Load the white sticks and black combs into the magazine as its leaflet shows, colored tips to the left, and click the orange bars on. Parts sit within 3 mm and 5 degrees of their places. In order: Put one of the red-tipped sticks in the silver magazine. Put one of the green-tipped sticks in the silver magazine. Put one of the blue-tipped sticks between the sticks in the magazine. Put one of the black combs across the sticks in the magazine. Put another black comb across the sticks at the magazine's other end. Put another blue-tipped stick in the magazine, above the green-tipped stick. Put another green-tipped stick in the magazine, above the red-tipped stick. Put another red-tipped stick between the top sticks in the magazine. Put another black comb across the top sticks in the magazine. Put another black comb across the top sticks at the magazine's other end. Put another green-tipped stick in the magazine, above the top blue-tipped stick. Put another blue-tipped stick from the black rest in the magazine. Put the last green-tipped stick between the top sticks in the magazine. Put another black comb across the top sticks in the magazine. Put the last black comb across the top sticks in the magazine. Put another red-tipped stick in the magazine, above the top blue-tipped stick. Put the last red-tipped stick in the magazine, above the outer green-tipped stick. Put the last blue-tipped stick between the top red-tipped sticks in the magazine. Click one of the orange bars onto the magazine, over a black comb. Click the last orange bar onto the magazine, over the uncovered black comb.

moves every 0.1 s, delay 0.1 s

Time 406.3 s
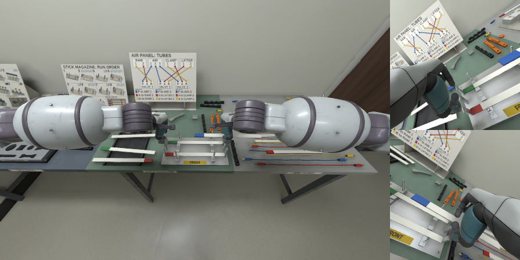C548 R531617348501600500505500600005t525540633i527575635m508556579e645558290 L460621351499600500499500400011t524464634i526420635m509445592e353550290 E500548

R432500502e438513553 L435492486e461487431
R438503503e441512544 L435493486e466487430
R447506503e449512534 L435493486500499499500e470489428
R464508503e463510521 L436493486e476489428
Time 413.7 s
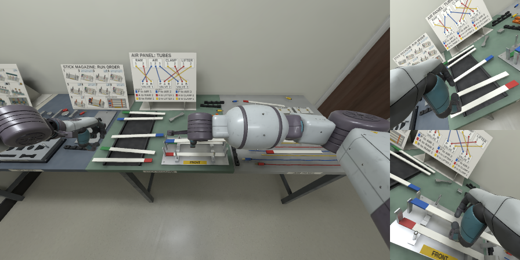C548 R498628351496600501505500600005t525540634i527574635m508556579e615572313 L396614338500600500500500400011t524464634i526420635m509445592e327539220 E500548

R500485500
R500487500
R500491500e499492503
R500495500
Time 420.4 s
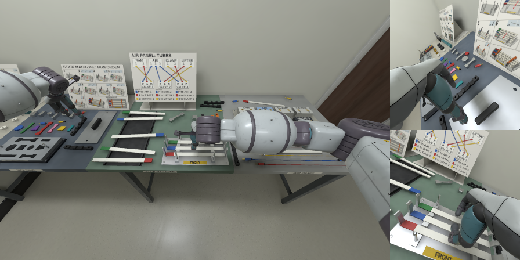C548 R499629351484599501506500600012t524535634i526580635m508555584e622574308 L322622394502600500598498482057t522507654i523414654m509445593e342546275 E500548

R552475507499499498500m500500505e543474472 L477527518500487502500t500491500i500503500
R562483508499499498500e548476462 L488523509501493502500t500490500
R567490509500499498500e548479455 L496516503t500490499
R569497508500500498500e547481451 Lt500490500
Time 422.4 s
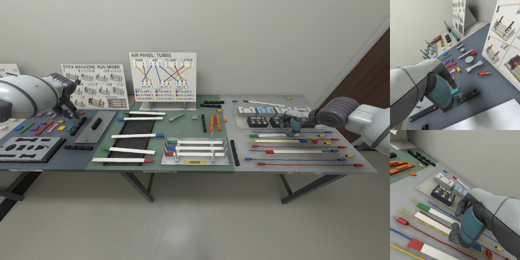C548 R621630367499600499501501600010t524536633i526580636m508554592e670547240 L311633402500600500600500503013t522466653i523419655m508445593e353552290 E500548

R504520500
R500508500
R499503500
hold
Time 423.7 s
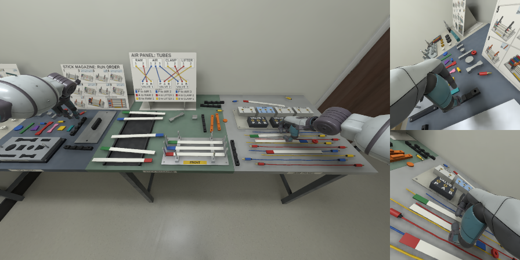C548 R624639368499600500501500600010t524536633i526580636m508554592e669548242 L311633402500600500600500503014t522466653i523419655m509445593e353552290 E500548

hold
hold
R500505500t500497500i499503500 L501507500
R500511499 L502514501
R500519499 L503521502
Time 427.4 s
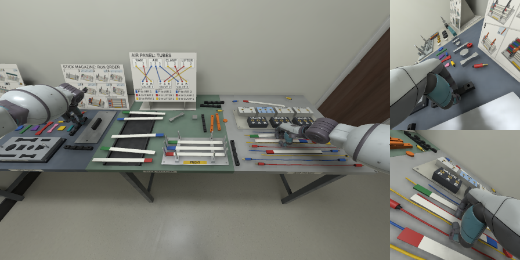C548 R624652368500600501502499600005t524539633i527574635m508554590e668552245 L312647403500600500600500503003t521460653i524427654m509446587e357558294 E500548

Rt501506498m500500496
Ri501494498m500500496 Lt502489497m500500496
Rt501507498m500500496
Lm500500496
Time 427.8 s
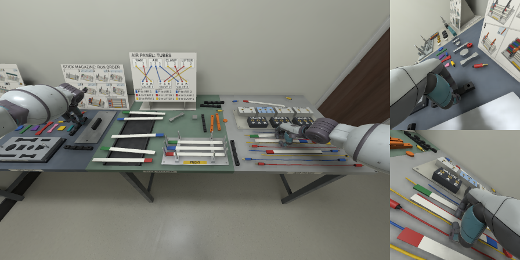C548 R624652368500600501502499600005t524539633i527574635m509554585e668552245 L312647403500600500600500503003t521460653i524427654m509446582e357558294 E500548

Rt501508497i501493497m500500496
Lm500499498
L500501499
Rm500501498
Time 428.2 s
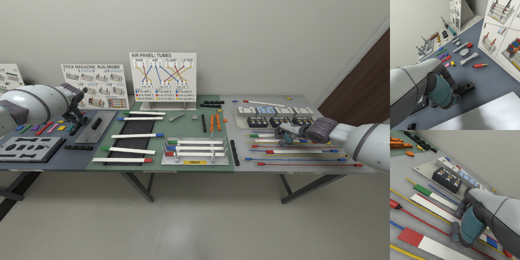C548 R624652368500600501502499600004t524539633i527574635m509554580e668552245 L313647403500600500600500503004t521460653i524427654m509445579e357558294 E500548

hold
hold
L501497501
L501492501
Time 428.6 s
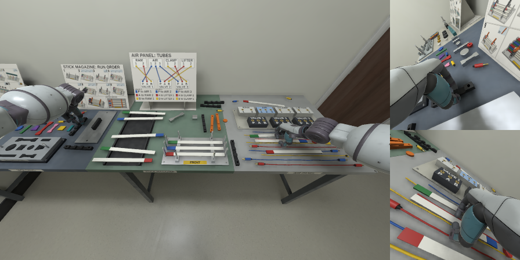C548 R624652368500600501502499600005t524539633i527574635m509555579e668552245 L312647403500600500600500503004t521460653i524427654m509445579e357558294 E500548

L500483501
L500475500500501501500
L503465499
L507457499500503500500
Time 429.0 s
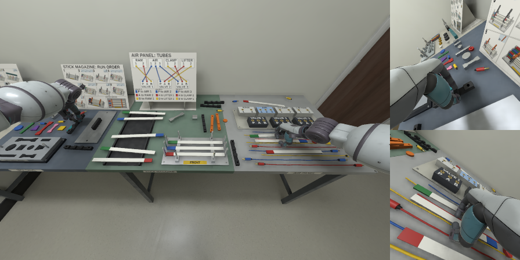C548 R624652368500600501502499600005t524539633i527574635m509555579e668552245 L313640403499600500600501502004t521460653i524427654m509445579e355556292 E500548

L515452496499508500500e482475480
L525451493499514500500e478474473
L537456488499520500500e475477465
L546463485500524499500e476483463
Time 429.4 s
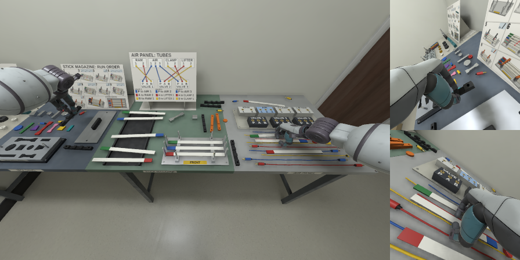C548 R624652368500600501502499600005t524539633i527574635m509555579e668552245 L320621401498600500599502489004t521460653i524427654m509445579e348547284 E500548

L553476483499528499500e478489461
L557486482499530499500e481493463
L559496481499531499500e484497467
L560499481499532499500e486498468
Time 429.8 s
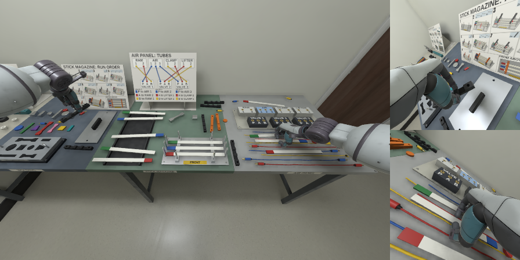C548 R624652368500600501502499600005t524539633i527574635m509555579e668552245 L340612393498600500588502452004t521460653i524427654m509445579e339542270 E500548

L561501480499533498500e489499473
L562501480499533498500t503489497e490499474
L562501480500533498500e492500478
L562502480500533499500e494499483
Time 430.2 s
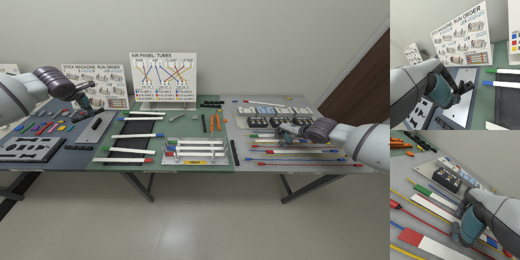C548 R624652368500600501502499600005t524539633i527574635m509555579e668552245 L364612385498600500559501419004t522460653i524427654m509445579e334541259 E500548

L561501480499532499500
L561501481499532499500
L561501481499533498500
L561501481499533498500
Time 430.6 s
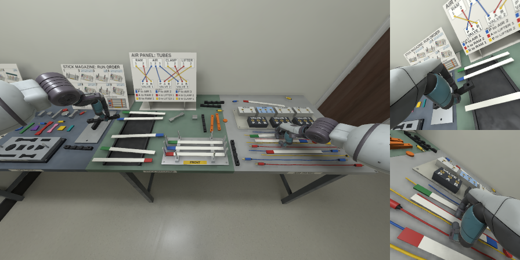C548 R624652368500600501502499600005t524539633i527574635m509555579e668552245 L388612377498600501518501402004t522460653i524427654m509445579e333541253 E500548

L561501481499533498500e501499503
L562501481500533499500e502498507
L561501481500533499500e504498512
L561502480499533499500e506500517
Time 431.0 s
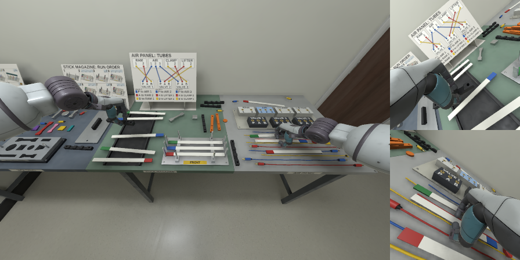C548 R624652368500600501502499600005t524539634i527574635m509555579e668552245 L412612369498600501473501404004t522460653i524427654m509445579e333541254 E500548

L561501481499532498500e509500523
L562501481499532498500
L562502481499533499500
L562500481499533499500
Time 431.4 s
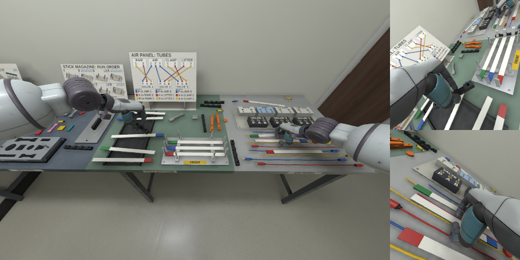C548 R624652368500600501502499600005t524539633i527574635m509555579e668552245 L436612360499600501434500424004t522460653i524427654m509445579e336540262 E500548

L562501481499533499500e520503539
L562501481499532499500e523502542
L561502482499532499500e526503544
L558505482499530499500e528507544
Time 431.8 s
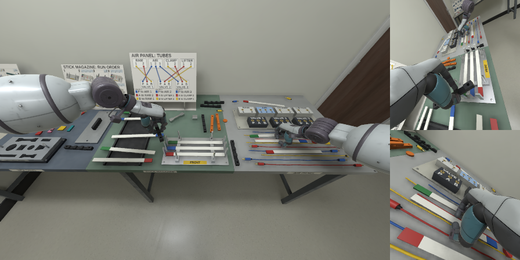C548 R624652368500600501502499600005t524539634i527574635m509555579e668553245 L460612352499600501408500460004t522460653i524427654m509445579e343542277 E500548

L548509486499525499500e527509538
L536515490499519499500e522511529
L521517494499511499500
L510517497499505499500
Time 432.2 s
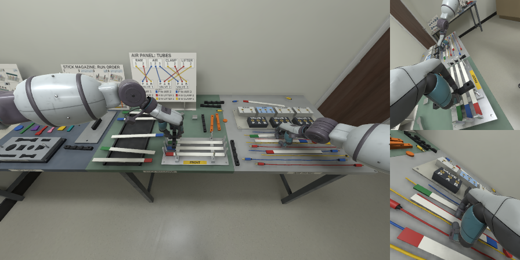C548 R624652368500600501502499600005t524539634i527574635m509555579e668552245 L477616347500600501400500492004t522460653i524427654m509445579e353544291 E500548

L502511500
hold
hold
hold
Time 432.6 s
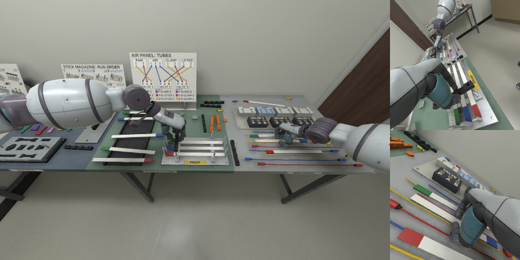C548 R624652368500600501502499600005t524539634i527574635m509555579e668552245 L479620346500600500400500494004t522460653i524427654m509445579e355547294 E500548

L501500500
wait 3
L500501501502501500500
L499503501503502500500
L499505500503503500500
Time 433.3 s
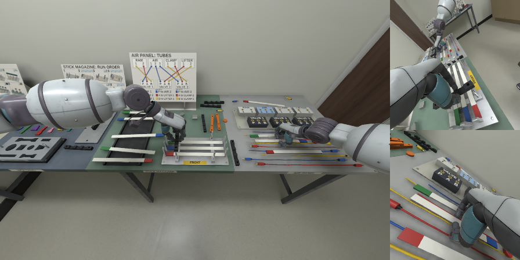C548 R624652368500600501502499600005t524539634i527574635m509555579e668552245 L479620346501600501400501494004t522460653i524427654m509445579e355547293 E500548

L499506500504503500500
L499507500504503500500
L499508500
L500508500501501500500
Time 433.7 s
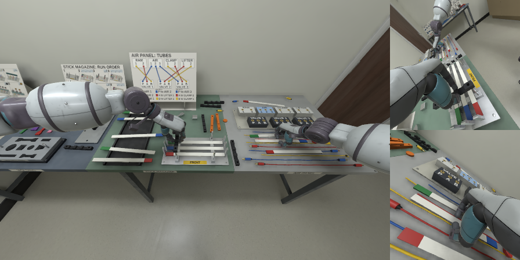C548 R624652368500600501502499600005t524539634i527574635m509555579e668552245 L478622346501600506400501498004t522460653i524427654m509445579e354548293 E500548

L500508501
L500507501
L500505501
L500503500
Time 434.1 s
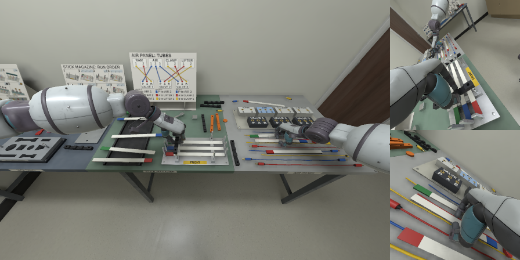C548 R624652368500600501502499600005t524539633i527574635m509555579e668552245 L478625346501600507400501499004t522460653i524427654m509445579e354550292 E500548

hold
hold
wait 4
L501501501
L501503501
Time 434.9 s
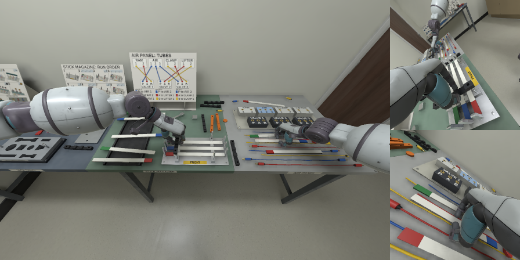C548 R624652368500600501502499600005t524539634i527574635m509555579e668552245 L478626346501600507400501499004t522460653i524427654m509445579e354550292 E500548

L501507501
L501511501e502501502
L501514501
L500515501
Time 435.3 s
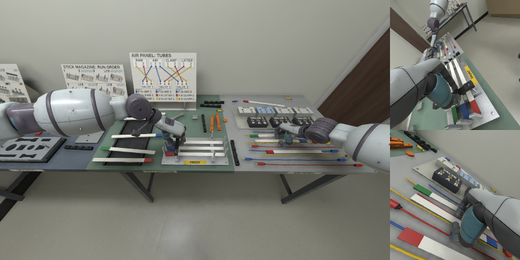C548 R624652368500600501502499600005t524539634i527574635m509555579e668553245 L478629347501600507400501499004t522460653i524427654m509445579e355551293 E500548

L500517501
L500517501
L501517501
L501515501
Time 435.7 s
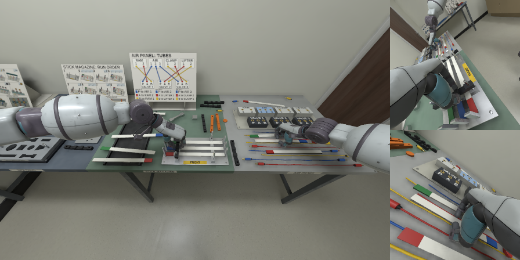C548 R624652368500600501502499600005t524539634i527574635m509555579e668553245 L478636347501600507400501499004t523460653i524427654m509445579e356554293 E500548

L500512501
L500508501
L500505501
hold
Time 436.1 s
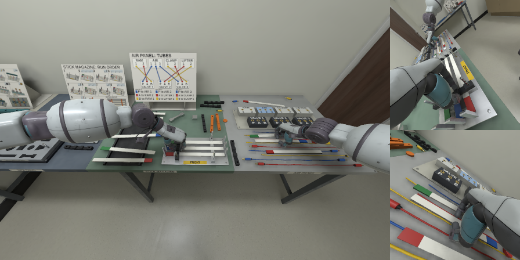C548 R624652368500600501502499600005t524539633i527574635m509555579e668553245 L478640347501600507400501499004t523460653i524427654m509445579e356556293 E500548

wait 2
Lt500494499i500505499
Lt501500500i500501500
Lt500501500i500499500
hold
Lt500501500i500499500
Lt500501500
Lt500502500i500498500
hold
Lm500500501
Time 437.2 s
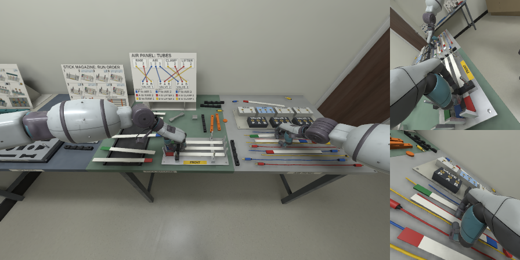C548 R624652368500600501502499600005t524539634i527574635m509555579e668553245 L478640347501600507400501499008t523463653i524424655m509445579e356556293 E500548

Lt499500500i499498500m500501507
Li499498500m500500507
Li499498500m500501509
Lm500500506
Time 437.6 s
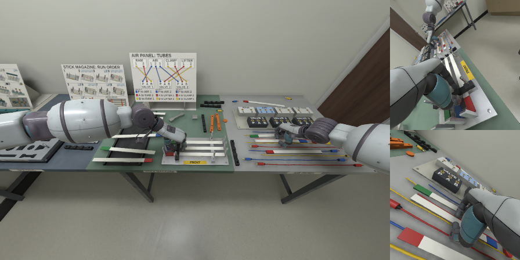C548 R624652368500600501502499600005t524539634i527574635m509555579e668553245 L478640347501600507400501499010t522463653i523421655m509445585e356556293 E500548

Lm500500506
Lm500500503
L500499500t500502500i500498500m500500503
L501492500
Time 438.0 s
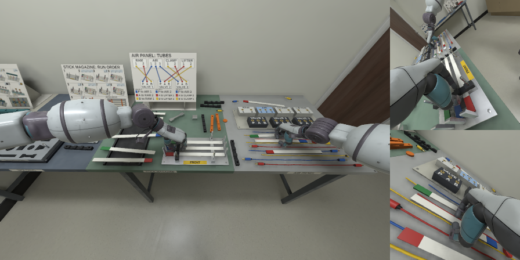C548 R624652368500600501502499600005t524539633i527574635m509555579e668553245 L478640347501600507400501499010t522464653i523420655m509446592e356556293 E500548

L501482501e498489501
L501470501e497484500
L501463502e497482500
L505463508
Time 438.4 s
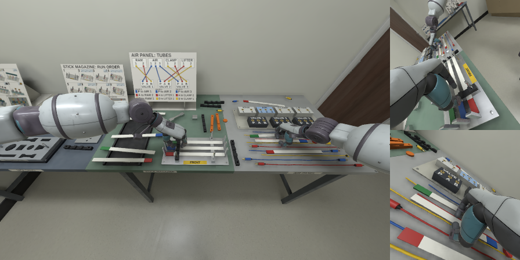C548 R624652368500600501502499600005t524539634i527574635m509555579e668552245 L478631347501600507400501499013t522465653i523419655m509446593e355553293 E500548

L510469516499500500500
L518481530
L525492543498499501500e531498533
L532501552498499501500e541502540
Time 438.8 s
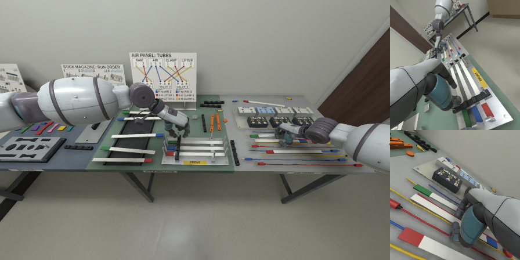C548 R624652368500600501502499600005t524539634i527574635m509555579e669552245 L485620357501600506400501499013t522465653i523419655m509446593e362549301 E500548

L534502557498498501500e545503540
L534503558e547506538
L534501559499498500500e549506535
L535502558e552507533
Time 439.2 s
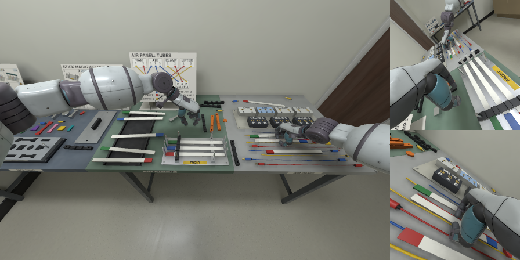C548 R624652368500600501502499600005t524539634i527574635m509555579e668552245 L496621377500600503400500497013t522465653i523419655m509446593e376549313 E500548

L534504558499498500500e555508530
L532511555e556511527
L530516551500498500500e555512523
L523524539
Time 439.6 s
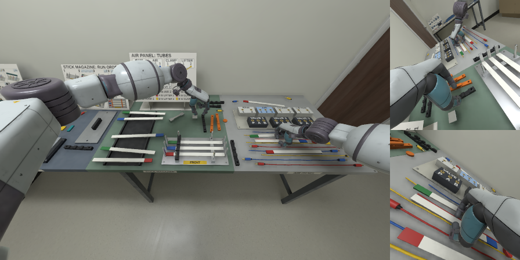C548 R624652368500600501502499600005t524539634i527574635m509555579e668552245 L510623399500600500400500496013t522465653i523419655m509446593e398553325 E500548

L516527528501499501500
L507526515
L503520507
L499512502
